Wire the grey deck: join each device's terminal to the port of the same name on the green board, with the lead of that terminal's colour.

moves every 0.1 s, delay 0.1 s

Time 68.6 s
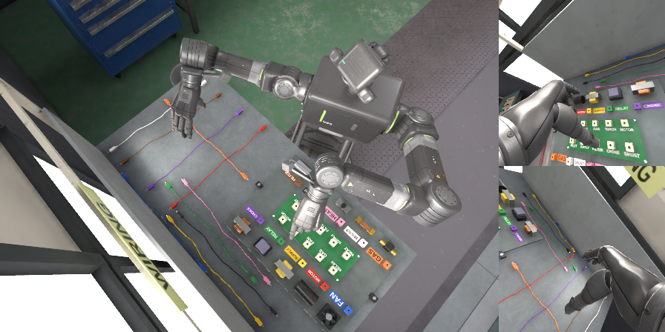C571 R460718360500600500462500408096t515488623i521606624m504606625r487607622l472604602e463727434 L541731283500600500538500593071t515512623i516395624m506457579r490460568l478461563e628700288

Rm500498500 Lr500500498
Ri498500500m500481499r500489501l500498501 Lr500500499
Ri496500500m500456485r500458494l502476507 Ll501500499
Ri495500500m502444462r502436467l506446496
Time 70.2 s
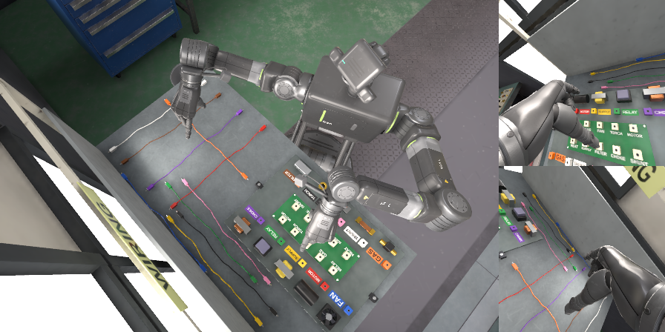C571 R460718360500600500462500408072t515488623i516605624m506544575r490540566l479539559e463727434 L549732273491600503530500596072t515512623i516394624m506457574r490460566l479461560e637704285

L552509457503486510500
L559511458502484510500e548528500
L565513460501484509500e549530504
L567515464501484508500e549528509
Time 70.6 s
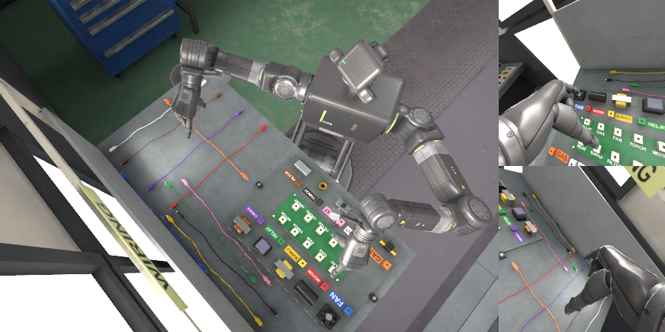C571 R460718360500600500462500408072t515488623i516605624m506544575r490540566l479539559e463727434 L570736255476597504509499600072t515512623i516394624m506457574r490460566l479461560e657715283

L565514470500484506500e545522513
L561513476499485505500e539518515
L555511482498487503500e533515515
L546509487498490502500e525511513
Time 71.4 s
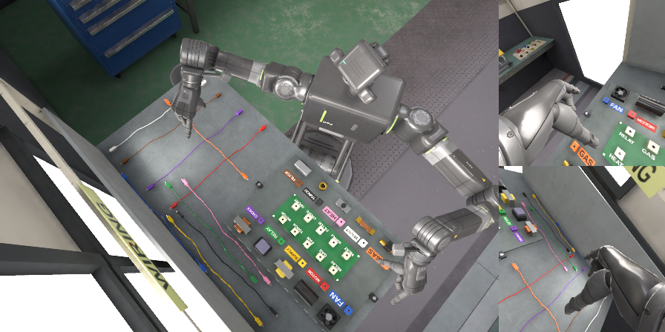C571 R460718360500600500462500408072t515488623i516605624m506544575r490540566l479539559e463727433 L607744239466594493478500598072t515512623i516394624m506457574r490460566l479461560e688728294

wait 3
L502500501
L503500501
hold
hold
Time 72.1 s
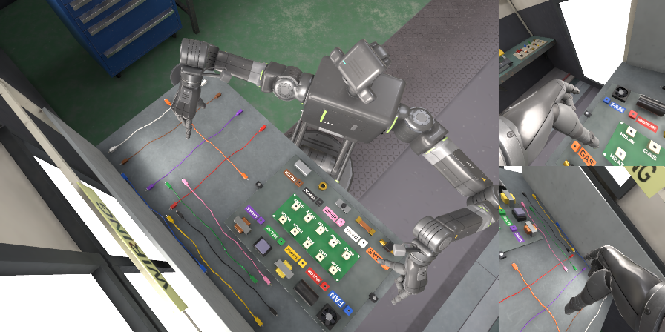C571 R460718360500600500462500408072t515488623i516605624m506544575r490540566l479539559e463727433 L608744239467594493478500598072t515512623i516394624m506457574r490460566l479461560e689728295

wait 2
R501500500500501500500
R500502498499502499500
R499505495499503497500
R498509492499505495500
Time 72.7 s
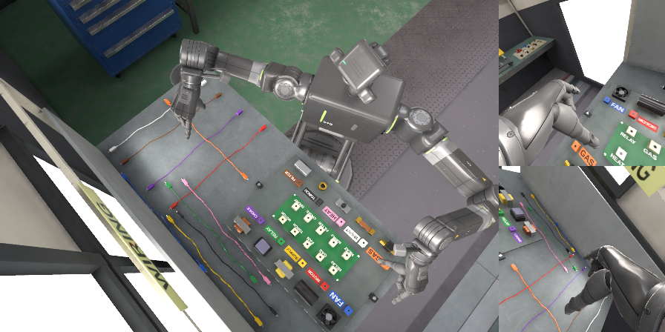C571 R459718359501600499460500408072t515488623i516605624m506544575r490540566l479539559e463728433 L608744239467594493478500598072t515512623i516394624m506457574r490460566l479461560e689728295

R497511489498507494500e497511493
R497514486498508493500e496515489
R497515483497509493500e497515489
R498517479498510492500e497513488
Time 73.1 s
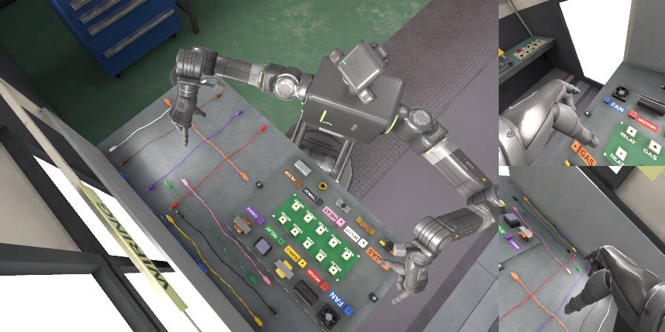C571 R458724354510599497451502413072t515488623i516605624m506544575r490540566l479539559e462731431 L608744239467594493478500598072t515512623i516394624m506457574r490460566l479461560e689729295

R500518476498510492500e496515483
R502519471498510491500e495515478
R504520467498510492500e496514478
R506518465497510493500e497511477
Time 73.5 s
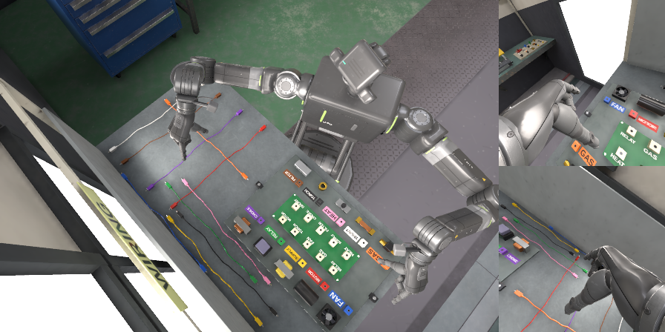C571 R457732343522597491440506420072t515488623i516605624m506544575r490540566l479539559e461736425 L608745239467594493478499598072t515512623i516394624m506457574r490460566l479461560e689729295

R510517463498510494500e497509475
R512517461498510494500e497506473
R515514460498509495500e498503471
R517512461498508497500e499501471
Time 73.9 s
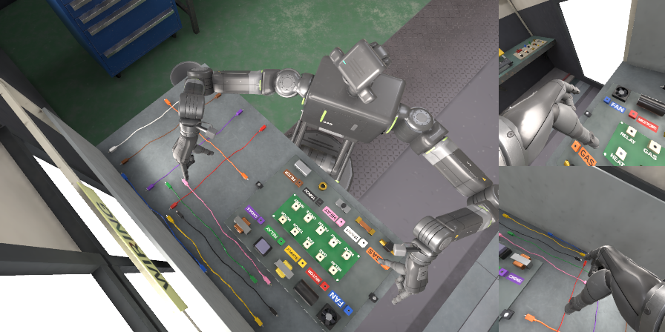C571 R461739327529595485430510429072t515488623i516605624m506544575r490540566l479539559e459740414 L608745239467594493478500598072t515512623i516394624m506457574r490460566l479461560e689728295

R519510462498507499500e499497472
R519508464498507500500e500494472
R519506466498507501500e500493475
R519504468497506501500e502490474
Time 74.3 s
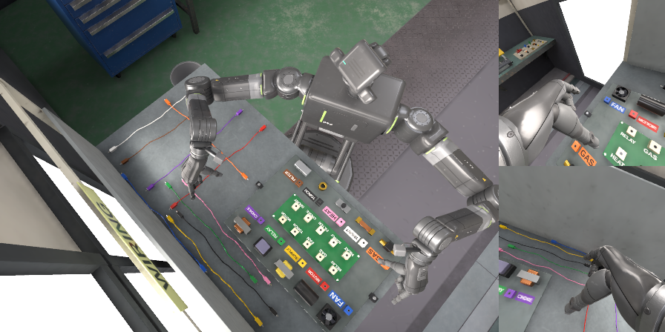C571 R468743311529594480423510437072t515488623i516605624m506544575r490540566l479539559e458739403 L608744239467594493478499598072t515512623i516394624m506457574r490460566l479461560e689728295

R518504472497505502500e502490477
R517502475497505503500e502489481
R515501479498505503500e502489483
R513499482498504503500e503489484
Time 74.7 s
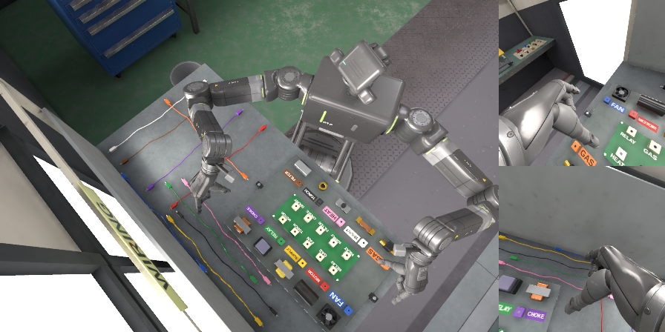C571 R474745299524594475418506442072t515488623i516605624m506544575r490540566l479539559e459734393 L608744239467594493478500598072t515512623i516394624m506457574r490460566l479461560e689728295

R510499486498503503500e502492489
R508499490498502503500e502494491
R506499493e501497494
R504499496499501501500e501498496
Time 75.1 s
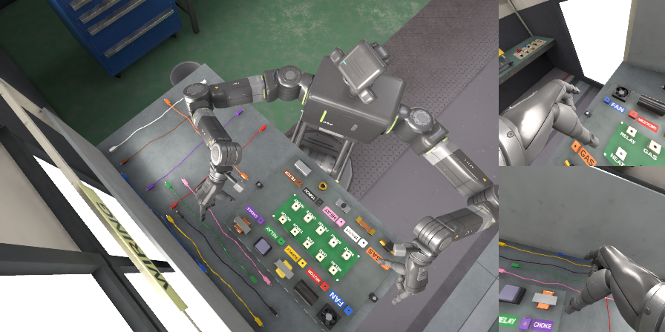C571 R477745293519594472416501446072t515488623i516605624m506544575r490540566l479539559e460730388 L608745239467594493478499598072t515512623i516394624m506457574r490460566l479461560e689728295

hold
hold
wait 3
R502499501
R503498501
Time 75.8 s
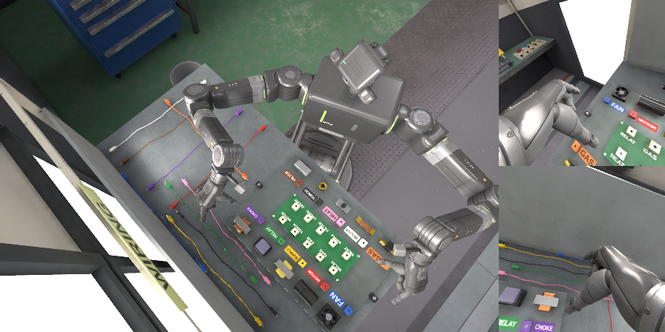C571 R478745292519594471416500446072t515488623i516605624m506544575r490540566l479539559e460729387 L608744239467594493478499598072t515512623i516394624m506457574r490460566l479461560e689728295

R503498502
hold
hold
hold
R499500503502500502500t500505501i500496501 Lt500495501i500504501
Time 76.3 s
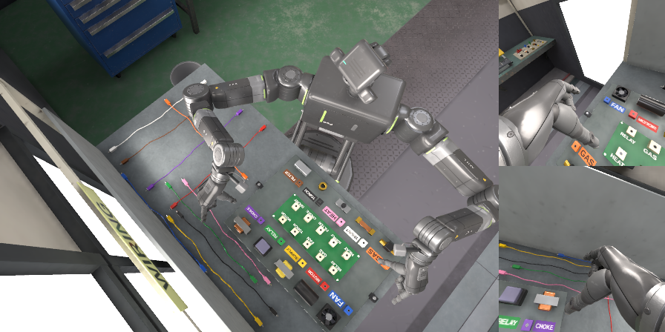C571 R478744292519594471416500446072t515488623i516605624m506544575r490540566l479539559e460729387 L608744239467594493478500598072t515512623i516394624m506457574r490460566l479461560e689728295

R495500508504499503500t500510501i500490501 Lt500490501i500510501
R488502517509499506500t500512501i500489501 Lt500488501i500511501
R480504526514498510500t500513500i500487500 L501499501499500500500t500487500i500513500
R474506533518498513500t500512500i500487500 Lt500488500i500513500
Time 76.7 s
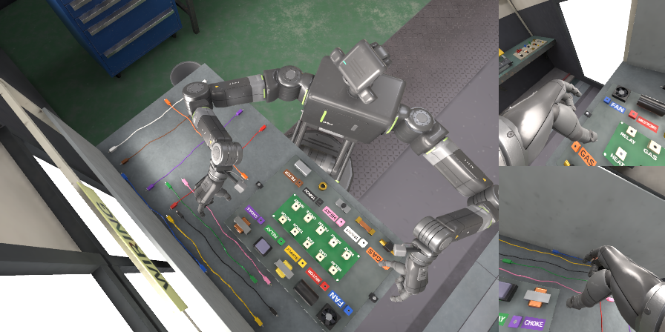C571 R474745297513597480416500445055t515499624i516594625m506544575r490540566l479539559e460728388 L608744239467594493478500598055t515501624i516405625m506457574r490460566l479461560e689728295

R471507537519497514500t500513500i500487500 Lt500487500i500513500
R470507538520497514500t500514500i500487500 Lt500486500i500513500
R470508538520497515500t500513500i500488500 Lt500487500i500512500
R473508535519498514500t500510500i500488500 Lt500490500i500512500
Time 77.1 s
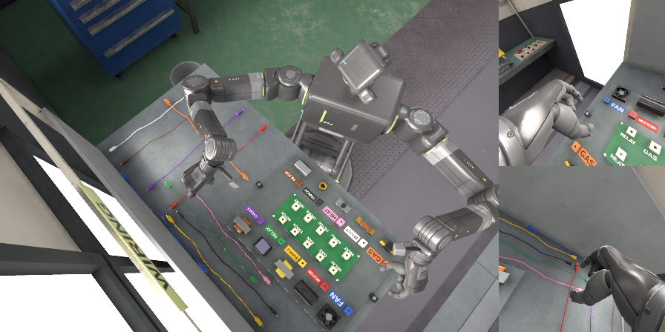C571 R461749313495600508419500442031t515515624i516578625m506544575r490540566l479539559e459727394 L608744239467594492478500598031t515485624i516422625m506457574r490460566l479461560e689728295

R477506531516498512500t500509500i500496500 Lt500491500i500504500
R484503521511499509500t500501500i500496500e499498509 Lt500499500i500504500
R491502512507499506500t500503500i499498500 Lt500497500i499502500
R498500505t500504499i500494499m500500499 Lt500496499i500506499
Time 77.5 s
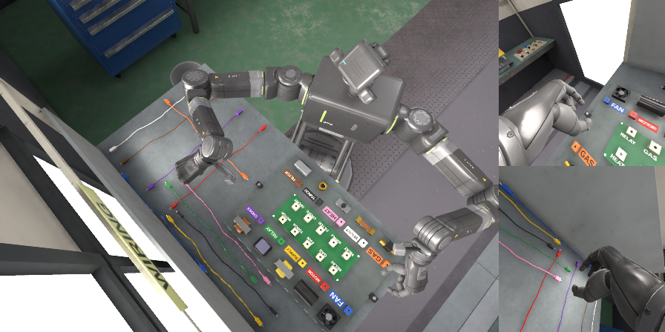C571 R451751325480594527420500440019t515523624i516570625m506544575r490540566l479539559e458726400 L608744239467594492478500598019t515477624i516430625m506457574r490460566l479461560e689728295

Rt501520494i502480494m500500497r500501498l500501498 Lt501479494i502520494m500500498r500500497l500500498
Rt500502500i500498500m500499500r500501500l500501500 Lt500498500i500502500m500500501r500500499l500501500
Rt501513497i501489497m500500499r500500498l500500499 Lt501487497i501512497m500500499r500500498l500500499
Rt499490503i498511503m500500502r500500501l500500501 Lt499510503i498489503m500500501r500500502l500500501 B501501500
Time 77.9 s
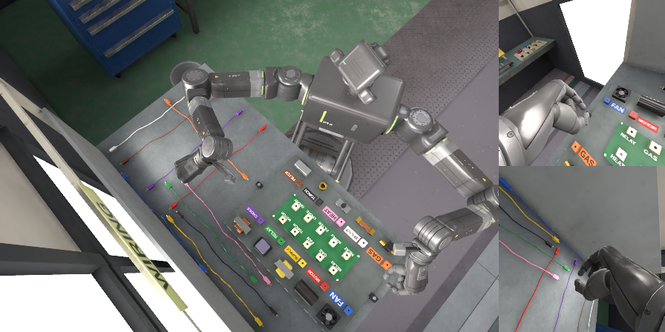C571 R451751326478593528420500440003t515533622i516560623m506543573r490541565l479540558e458726400 L608744239467594492478500598003t515467622i516440623m506457574r490460565l479461559e689728295

Ri499508502 Li499492502 B507507500
Rm500500501 B517518501
B527529502
B532535503
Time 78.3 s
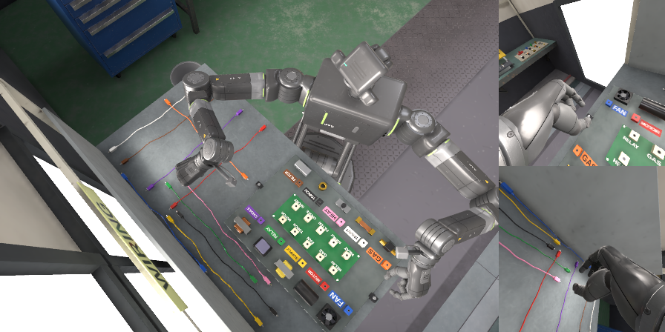C571 R453751321479594528420500440015t515526624i515567625m506544574r490540566l478539559e460726396 L610743234467594492478501598014t515474624i515433625m506457574r490460566l479461559e691728291

B532535503
B525527502
B514514500
hold
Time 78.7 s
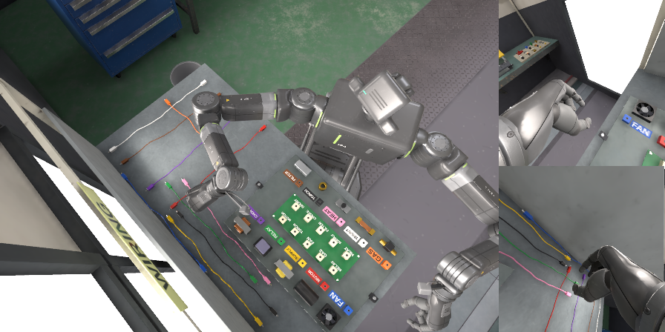C571 R462751301478593529421500439016t515525624i515568626m506543574r490540566l478539559e468726378 L620746216467594493478499597015t515474625i515432626m506457574r490460566l479461559e699729275

L498496507
hold
hold
hold
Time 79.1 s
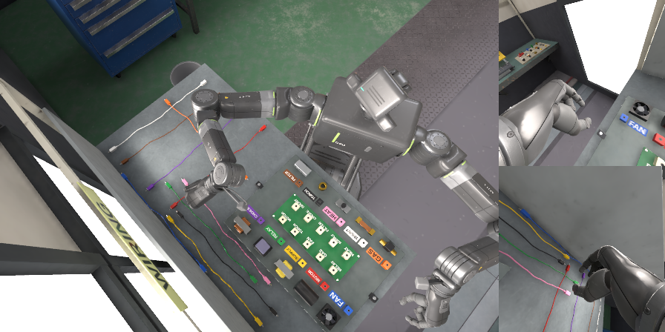C571 R461751305478594528421500439016t514525624i515568626m506543574r490540566l478540559e468726379 L618743219467594492478501598015t515474625i515432626m506457574r490460566l479461559e699728274

hold
hold
hold
hold
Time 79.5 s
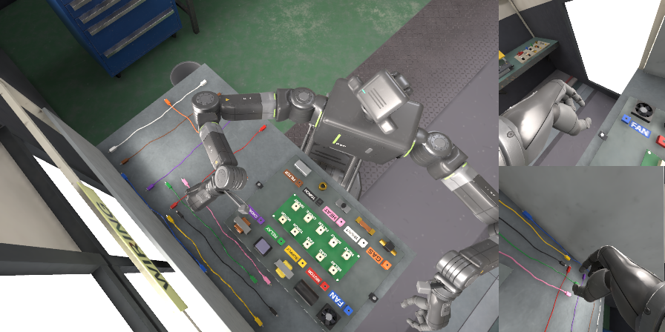C571 R461751303478593528421500439016t514525624i515568626m506543574r490540566l478540559e468726377 L619744217467594492478500597015t515474625i515432626m506457574r490460566l479461559e700728274

hold
R499500503502500501500
R495501508504500503500
R486505519509499508500
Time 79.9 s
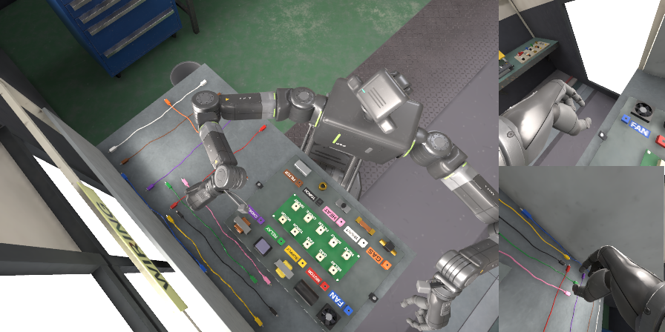C571 R461751304477593530421500439016t514525624i515568626m506543574r490540566l478539559e468726378 L619744217467594492478500597015t515474625i515432626m506457574r490460566l479461559e700728274

R478510529514498512500
R473518536517497514500
R471526537518498515500 L502500501
R473534535517498514500
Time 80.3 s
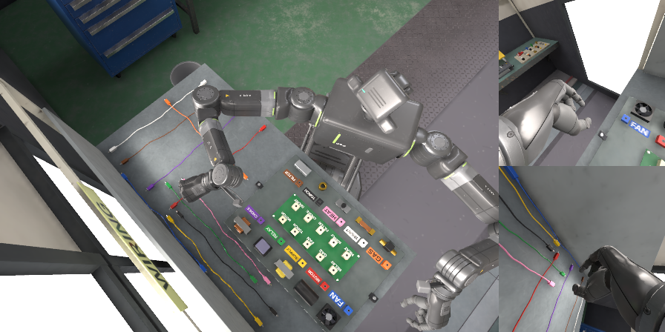C571 R450757317462580546423500437016t514525624i515568626m506543574r490540566l478540559e468728384 L619744217467594492478500598015t515474625i515432626m506457574r490460566l479461559e700728274

R476540531514498513500
R482546524511498510500 L502500500
R488549517507499506500
R495544509503500503500
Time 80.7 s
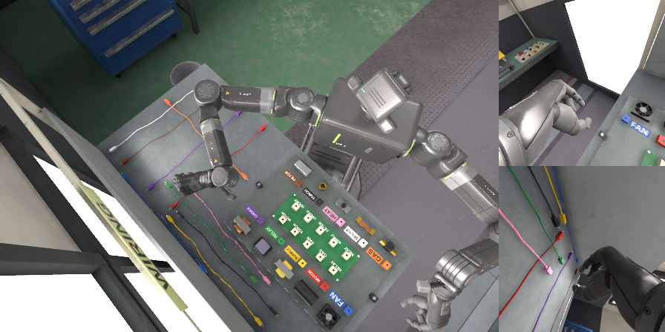C571 R441773329449563559424500435016t514525624i515568626m506543574r490540566l478540559e468732393 L619744217467594492478500597015t515474625i515432626m506457574r490460566l479461559e700729274

R499535504
R501521500
R502511500e500501494
Re500499495
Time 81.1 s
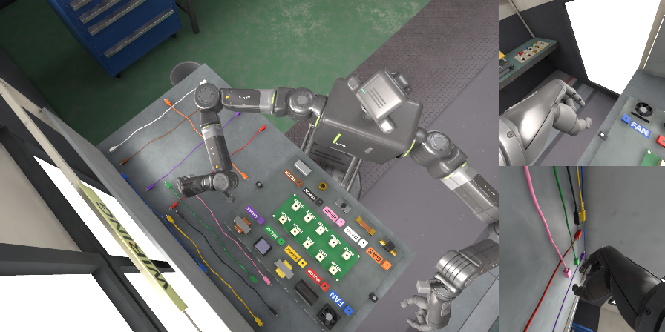C571 R439786330449561560424500435016t514525624i515568626m506543574r490540566l478540559e468736393 L619745217467594492478500597015t515474625i515432626m506457574r490460566l479461559e700729274

hold
hold
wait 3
R501500500
R500502500
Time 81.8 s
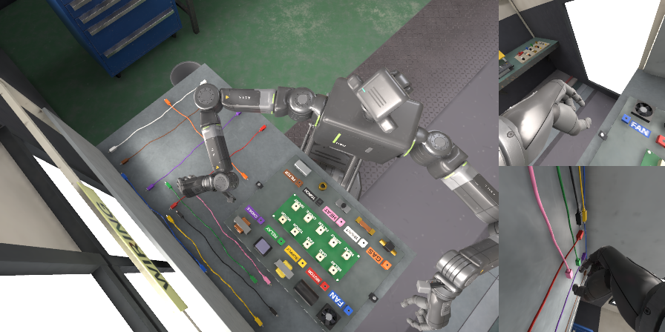C571 R439787330449561560424500435016t514525624i515568626m506543574r490540566l478540559e468735392 L619745217467594492478500597015t515474625i515432626m506457574r490460566l479461559e700728274

R500504500
R500505500
R501505499500499500500
R501505499
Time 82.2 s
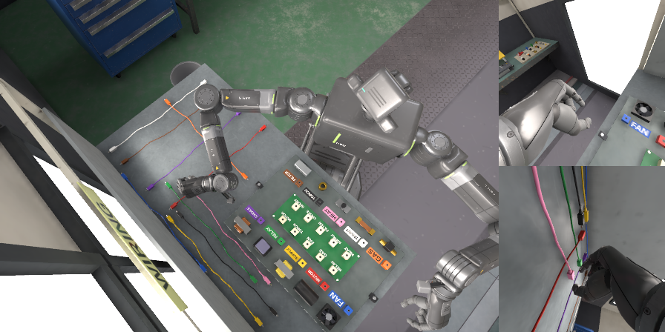C571 R439789330449561560424500435016t514525624i515568626m506543574r490540566l478540559e468736392 L619745217467594492478500597015t515474625i515432626m506457574r490460566l479461559e700728274

R501505500
R500505500
R501505501
R501505501
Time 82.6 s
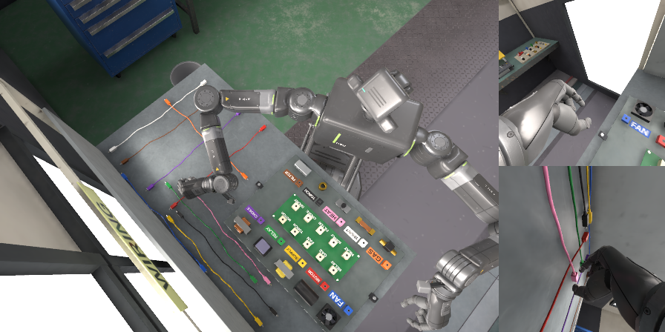C571 R439791329448562559425500434016t514525624i515568626m506543574r490540566l478540559e468736391 L619744217467594492478500597015t515474625i515432626m506457574r490460566l479461559e700728274

R501505501
R501505500
R502505500
R502506501i500501500
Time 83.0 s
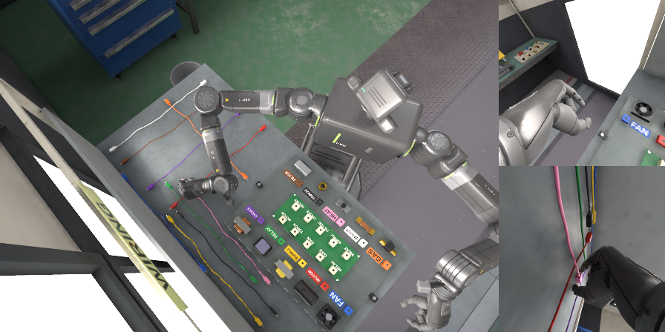C571 R439794329448561560424500435016t514525624i515567625m506543574r490540566l478540559e468737391 L619744217467594492478500597015t515474625i515432626m506457574r490460566l479461559e700728274

R501498501t502501500
hold
Rt502500500
hold
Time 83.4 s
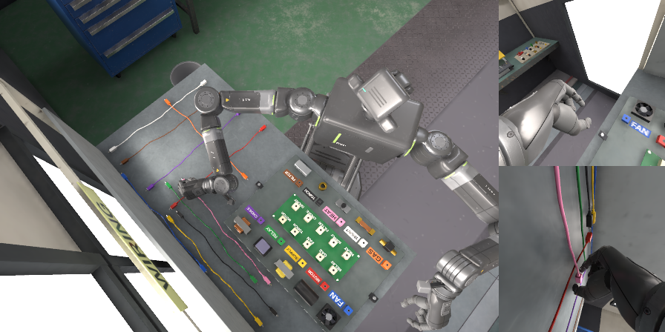C571 R439794329448561560424500434016t515525624i515568625m506543574r490540566l478540559e468737391 L619745217467594492478500597015t515474625i515432626m506457574r490460566l479461559e700728274

hold
hold
R502499500t500505500i500495500
hold
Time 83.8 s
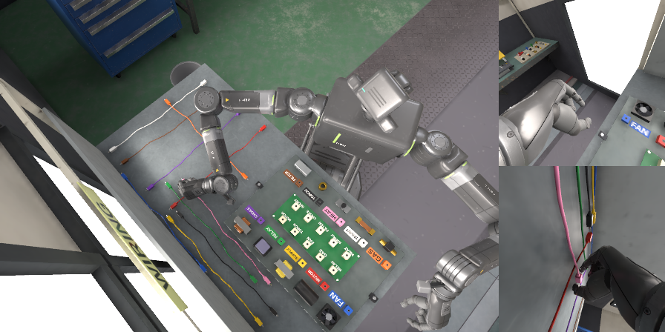C571 R439794329448561559425500434015t515526624i515568625m506543574r490540566l478540559e468737391 L619744217467594492478500597015t515474625i515432626m506457574r490460566l479461559e700728274

Ri500495500
Rt500504500i500494500
Rt500504500i500494500
Rt501504500i501494500
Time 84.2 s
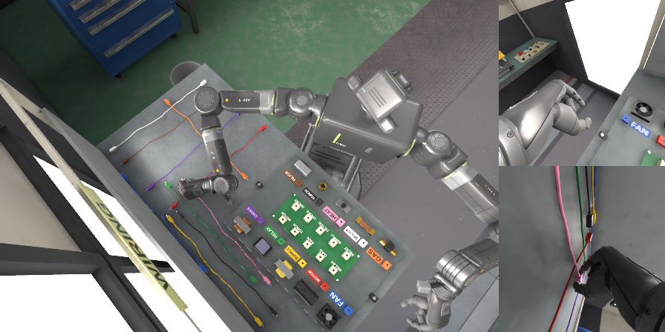C571 R439794329448562559425500434007t515531624i515562626m506543574r490540566l478540559e468737391 L619744217467594492478500597015t515474625i515432626m506457574r490460566l479461559e700728274

Rt500504500i501493500
Rt500504500i501493499
Rt500503499i501494498
Rt501510497i502488496m500500498r500500498l501500499
